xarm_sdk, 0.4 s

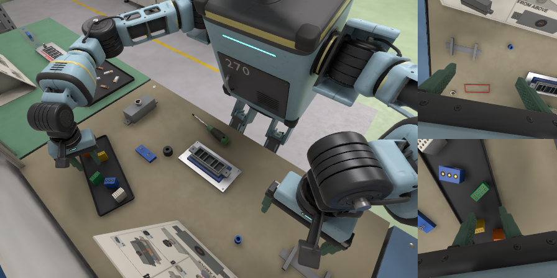R 616 -241 911, 0 -1 -100, 92 -39 0, 43. L 451 327 1066, 0 0 -100, 0 -100 0, 110. Base. Camera 656 293 1504, -47 -41 -78, -65 76 -1
right.set_servo_cartesian([616.5, -241.5, 911.0, 179.7, 0.4, 66.9])
right.set_gripper_position(329)
left.set_servo_cartesian([451.0, 327.1, 1066.0, 179.9, 0.0, 0.0])
left.set_gripper_position(850)
base.move(0.0, 0.0, 0.0)

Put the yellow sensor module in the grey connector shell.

right.set_servo_cartesian([598.5, -249.9, 913.6, 179.7, 0.4, 67.4])
left.set_servo_cartesian([450.9, 326.8, 1066.2, 179.9, 0.0, 0.1])
base.move(-0.1, 0.1, 0.0)
